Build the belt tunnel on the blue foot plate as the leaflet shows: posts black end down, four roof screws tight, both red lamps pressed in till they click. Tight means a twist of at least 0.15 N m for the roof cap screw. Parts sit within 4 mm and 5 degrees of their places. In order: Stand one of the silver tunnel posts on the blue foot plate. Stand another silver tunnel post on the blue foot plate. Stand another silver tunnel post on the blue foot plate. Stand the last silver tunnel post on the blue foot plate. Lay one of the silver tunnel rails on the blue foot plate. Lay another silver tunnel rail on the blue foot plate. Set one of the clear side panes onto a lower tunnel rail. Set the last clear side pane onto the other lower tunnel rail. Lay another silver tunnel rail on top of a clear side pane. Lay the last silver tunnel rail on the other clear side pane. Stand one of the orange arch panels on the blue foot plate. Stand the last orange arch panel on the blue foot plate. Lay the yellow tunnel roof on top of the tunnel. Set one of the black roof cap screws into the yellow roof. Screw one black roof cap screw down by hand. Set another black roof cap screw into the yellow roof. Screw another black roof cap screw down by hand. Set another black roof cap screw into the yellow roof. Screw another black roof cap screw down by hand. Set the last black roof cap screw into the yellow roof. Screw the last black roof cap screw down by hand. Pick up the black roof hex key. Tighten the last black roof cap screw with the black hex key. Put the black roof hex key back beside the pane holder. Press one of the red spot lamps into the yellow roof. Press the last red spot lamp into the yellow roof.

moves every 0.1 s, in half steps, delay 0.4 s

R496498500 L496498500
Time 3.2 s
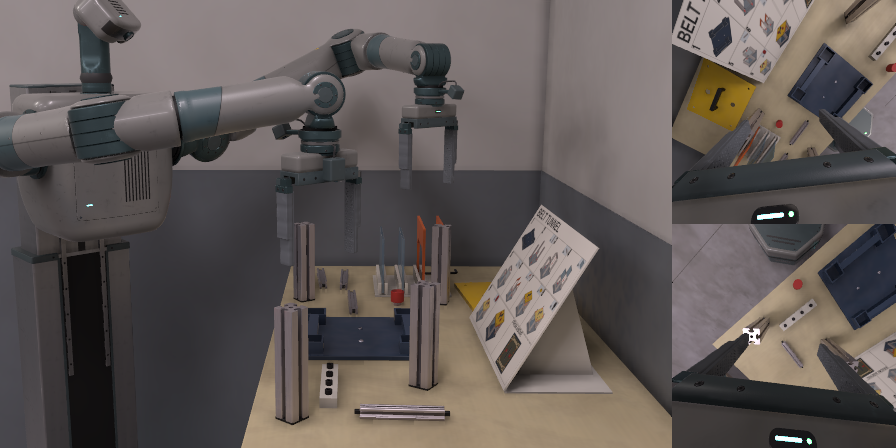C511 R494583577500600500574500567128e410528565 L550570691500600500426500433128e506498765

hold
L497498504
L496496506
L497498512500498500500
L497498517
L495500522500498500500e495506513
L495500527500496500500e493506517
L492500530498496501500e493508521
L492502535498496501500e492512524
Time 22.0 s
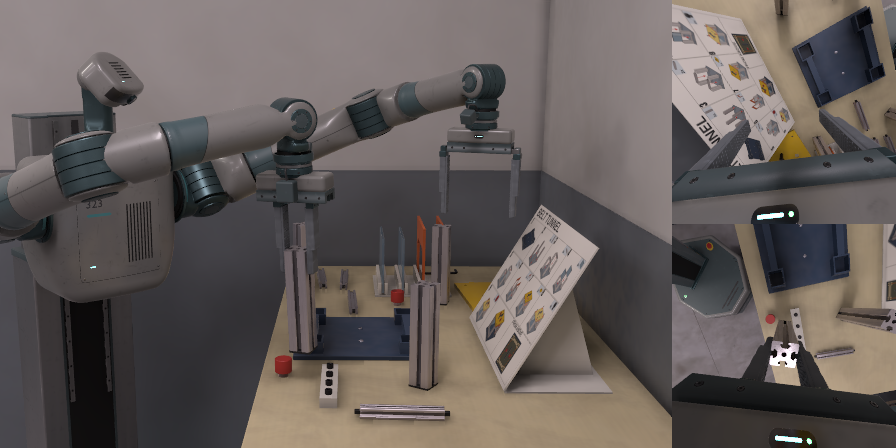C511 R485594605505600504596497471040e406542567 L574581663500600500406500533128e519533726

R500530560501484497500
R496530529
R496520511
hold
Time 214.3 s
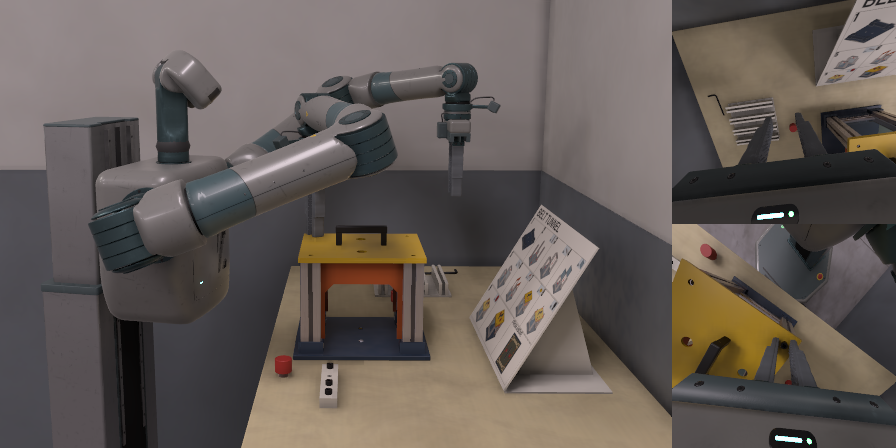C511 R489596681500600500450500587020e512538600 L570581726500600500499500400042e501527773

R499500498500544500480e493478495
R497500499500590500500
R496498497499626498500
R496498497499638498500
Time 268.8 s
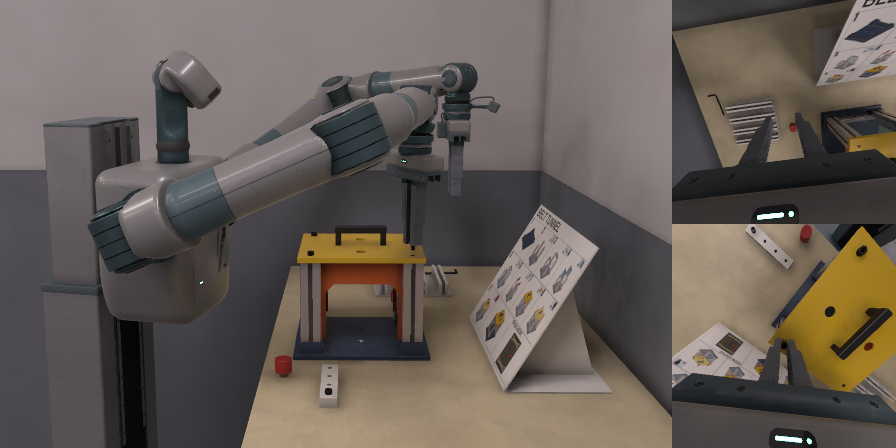C511 R538590635500600500450499587012e506531557 L570581726500600500499500400042e501526773

R497512499
R497512499
R497512499
R497510499
R497508499
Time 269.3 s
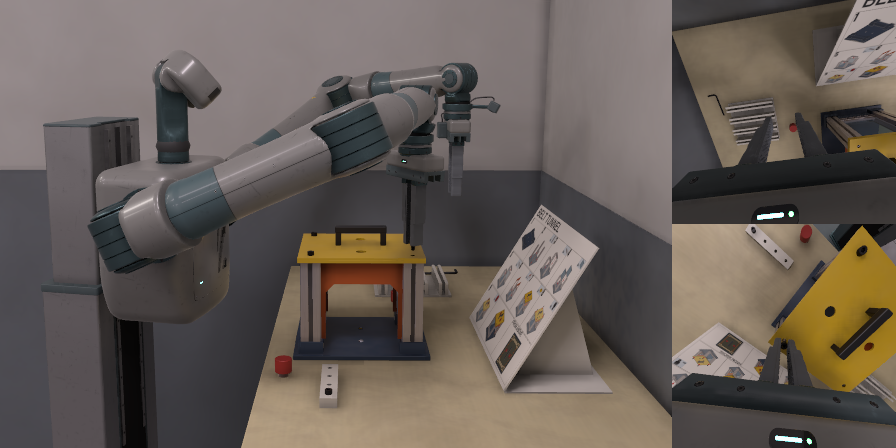C511 R538591635500600500450500587012e506531557 L570581726500600500499500400042e501526773

R496506497
R496504497
R498502496
R499500498
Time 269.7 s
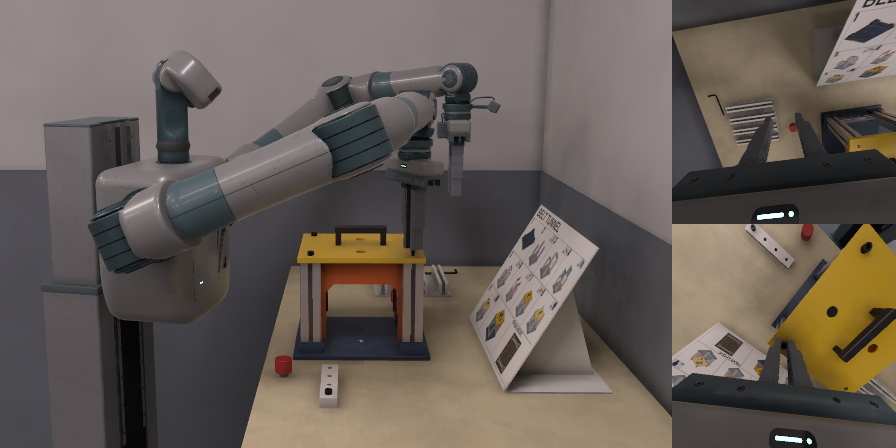C511 R538593635500600500450500587012e506532557 L570581726500600500499500400042e501526773

R500500500
R498500501
hold
R496502500
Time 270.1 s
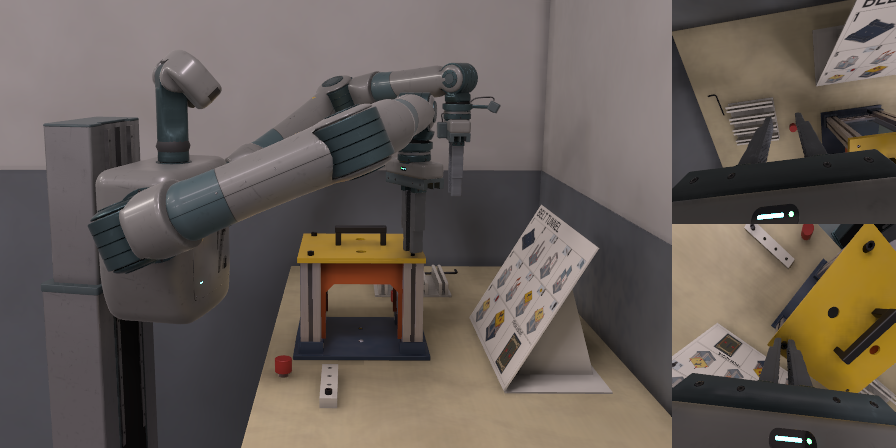C511 R538594635500600500450500587012e507533556 L570581726500600500499500400042e501526773

hold
R496504497
hold
R498502496
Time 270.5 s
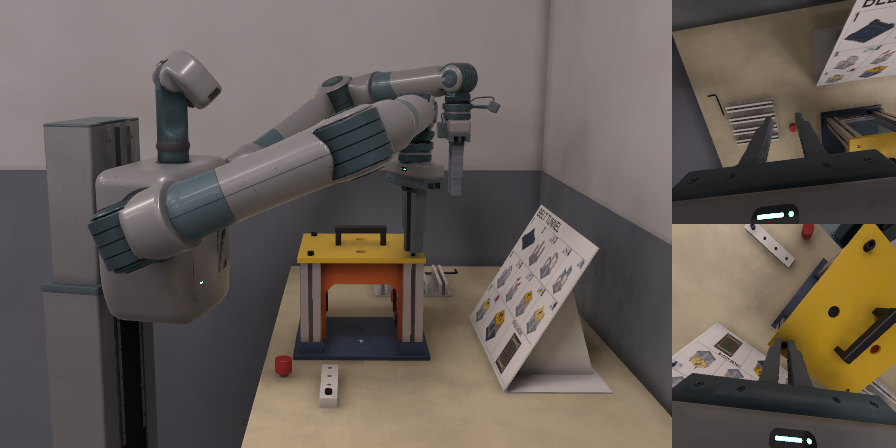C511 R538594635500600500450500587012e507533557 L570581726500600500499500400042e501526773

hold
hold
R498500496500548500500e494482505
R498500496500598500500
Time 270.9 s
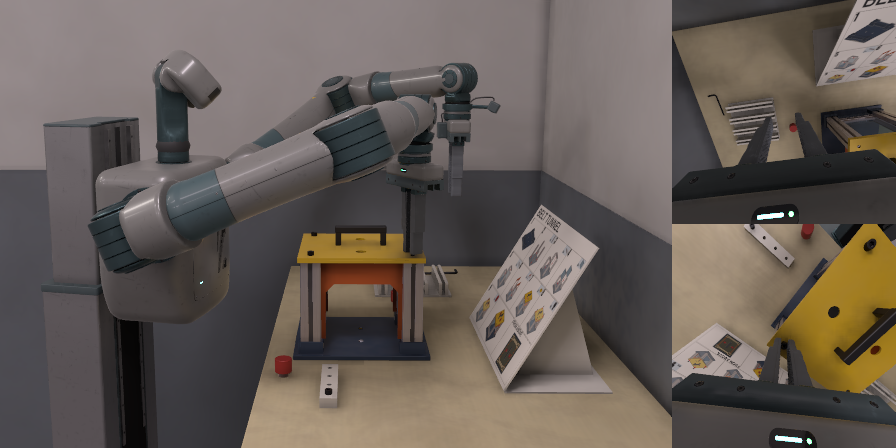C511 R538595636500600500450500587012e507533556 L570581726500600500499500400042e501526773

R496500497500636500500
R498500496500648500500e480454514
R498500496500652500500
R498500496500654500500
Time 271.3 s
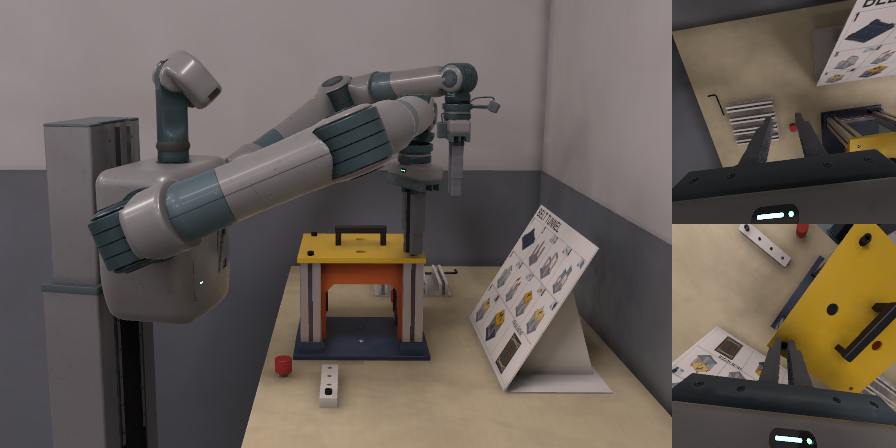C511 R538595636500600500470500595012e506531557 L570581726500600500499500400042e501526773

R498500496497654499500e476448520
R498500496497654499500
R498500496497654499500e471444527
R498500496499654498500
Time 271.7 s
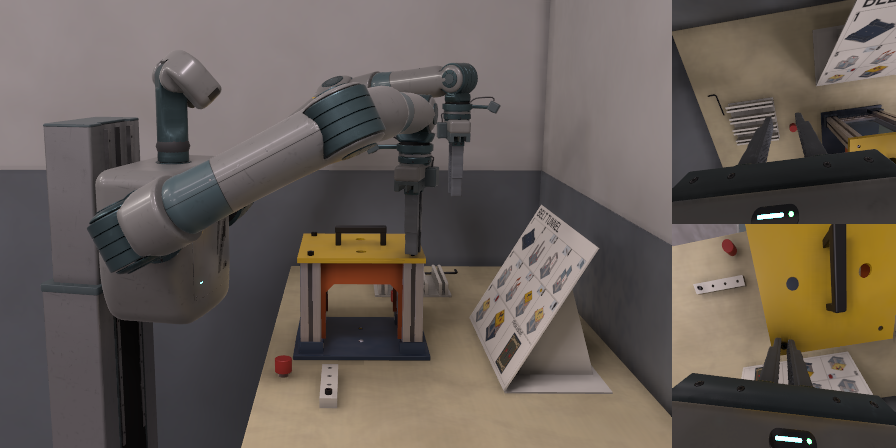C511 R538595636500600501552500586012e502523558 L570581726500600500499500400042e501527773

R497500495500654500500e467444534
R496500495500654500500
R496500495499654498500
R496500497497654499500e462446550
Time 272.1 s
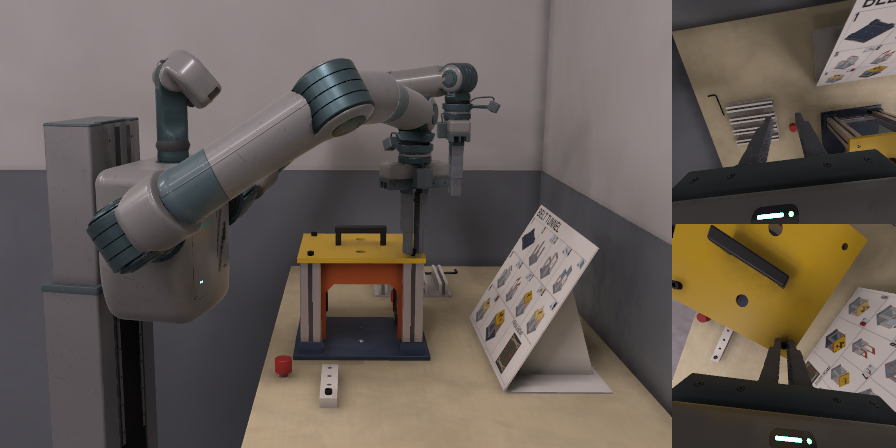C511 R538595636500600500599500516012e498514562 L570581726500600500499500400042e501526773

R496500497498654501500
R496500497498654501500e461448561
R496500497499654498500
R496500495497654499500
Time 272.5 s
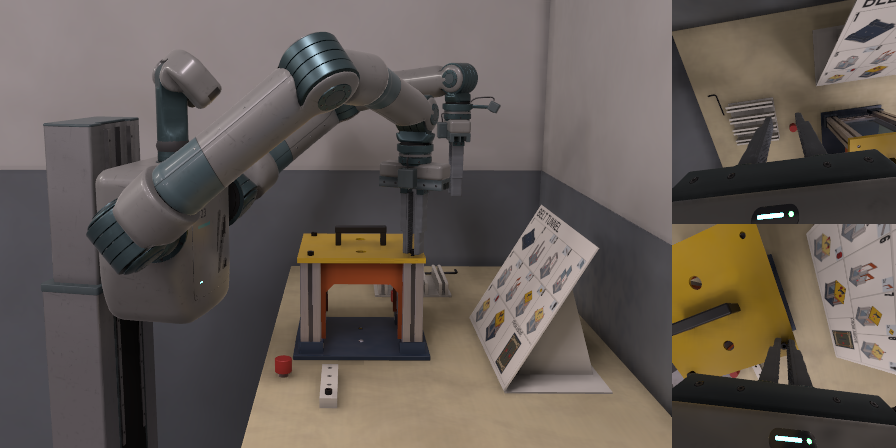C511 R538595636500600500576500435012e491505567 L570581726500600500499500400042e501526773

R496500495497654499500e457456576
R496500495498654501500
R496500497498654501500
R498500496498654501500e456470592
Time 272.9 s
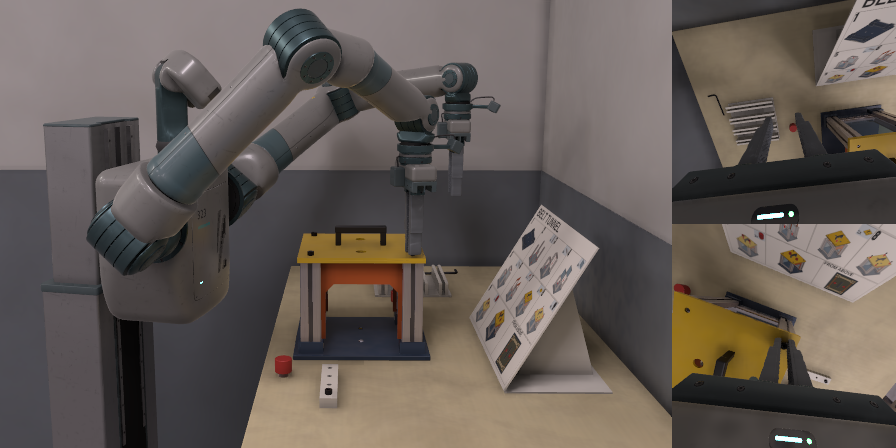C511 R538595636500600500498500400012e484496576 L570581726500600500499500400042e501526773

R498500496497654499500
R498500496497646499500
R498500496497604499500
R498500496499558498500
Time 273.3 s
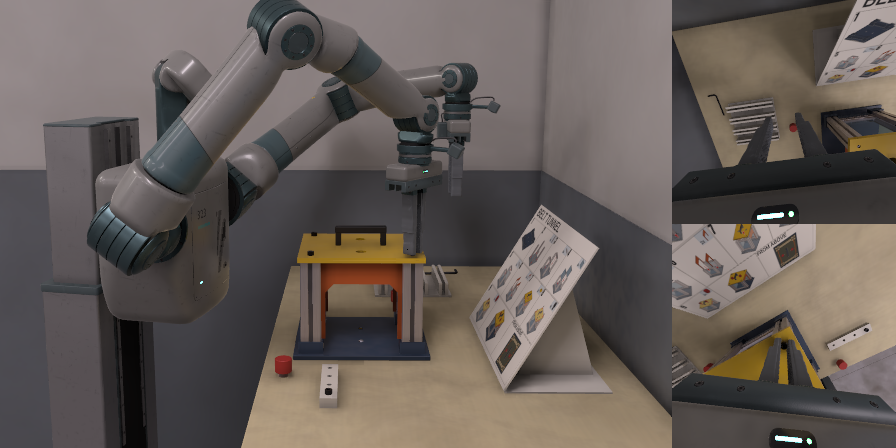C511 R538595636500600501429500429012e479491585 L570581726500600500499500400042e501526773

hold
R496500497500506500500
hold
hold
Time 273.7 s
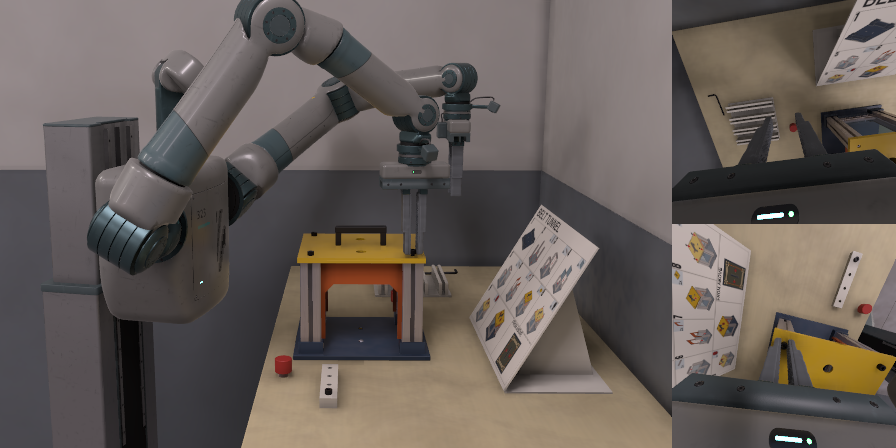C511 R538595636500600500400500498012e471487601 L570581726500600500499500400042e501526773

R495500498500450500510e540518432
R495500498500402500508e577544365
R500498496500366500500e593562342
R505496496502356499500
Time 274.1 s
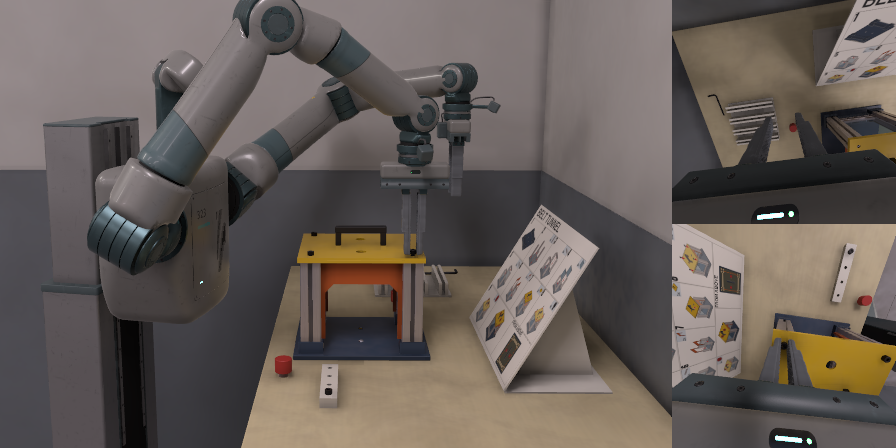C511 R538595636500600500400500501012e471487601 L570581726500600500499500400042e501526773

R504494498502352499500
R499494503502350499500
R498496501500350500500
R499498498500350500500e545558450
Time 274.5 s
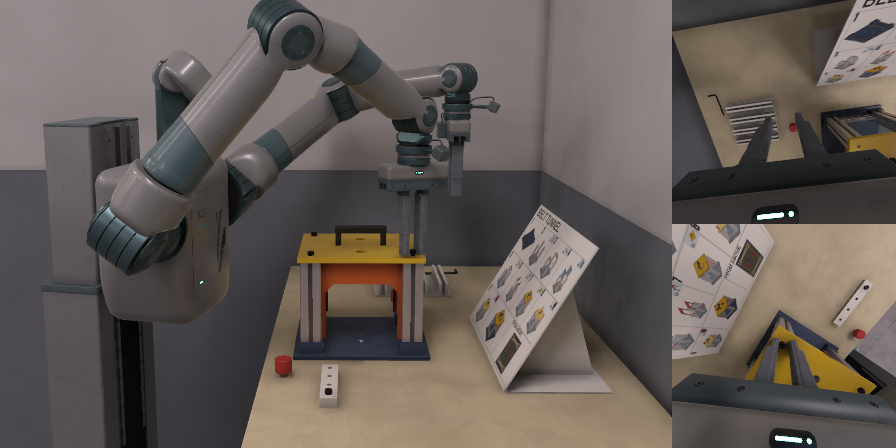C511 R538595635499600499419499442020e482494580 L570581725500600500499500400042e501526773

R498500496500352500500
R498498496500352500500
R497498499500350500500
R497498499501350502500e538560468
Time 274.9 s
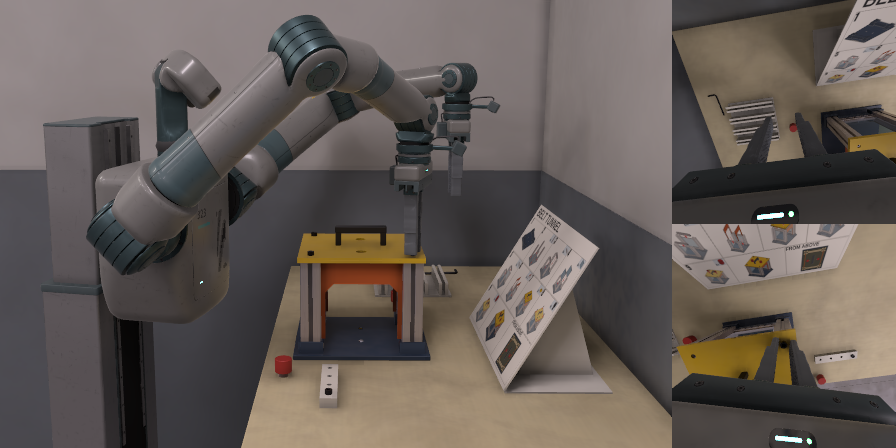C511 R538595636500600499491499400020e490503569 L570581726500600500499500400042e501526773

R497498499501350502500
R497498499501350502500
R497498499500350500500e531556481
R498498496500350500500
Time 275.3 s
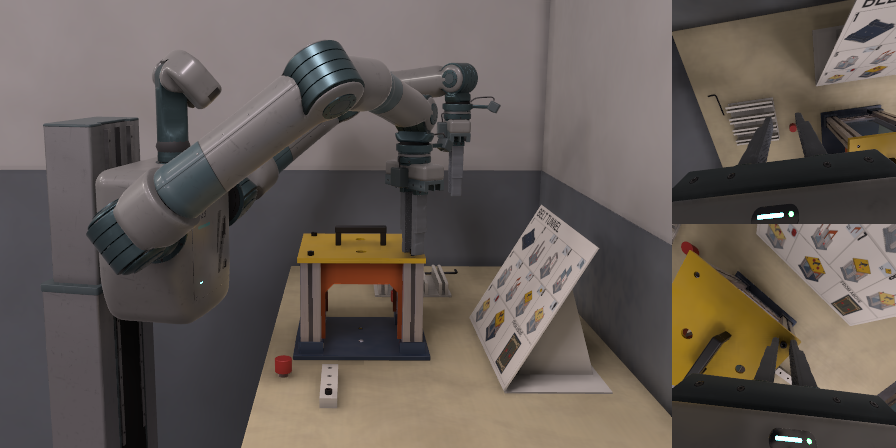C511 R538595636500600499569499428020e496512563 L570581726500600500499500400042e501526773

R496498497500350500500
R497498499500352500500e526552490
R497498499500356500500
R497498499500362500500e515530499
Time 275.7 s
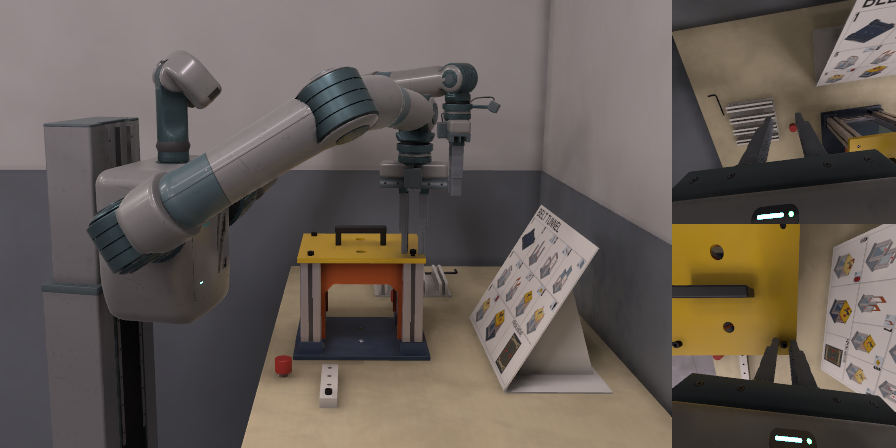C511 R538595635500600500600500505020e501521559 L570581726500600500499500400042e501527773

R497498499500362500500
R497498499500358500500e516532501
R496500497498354501500
R499498498500352500500
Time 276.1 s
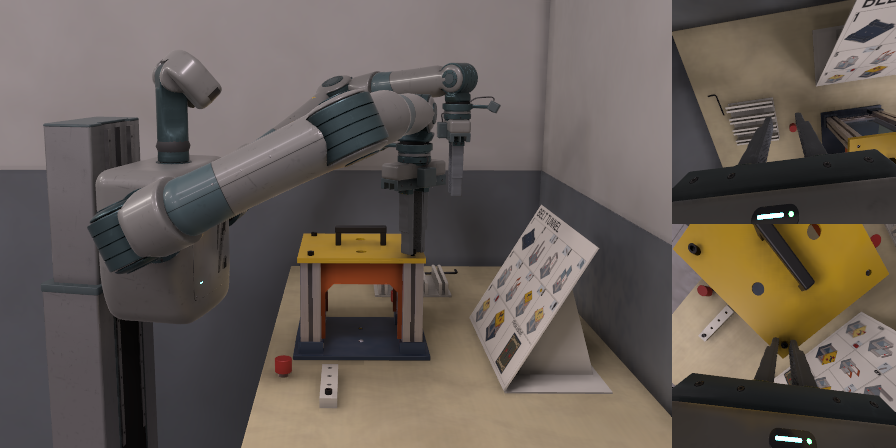C511 R538595635500600500563500577020e505529557 L570581726500600500499500400042e501526773

R497498499500350500500e519544502
R499498498500352500500
R497498499500384500500
R496498497500430500500
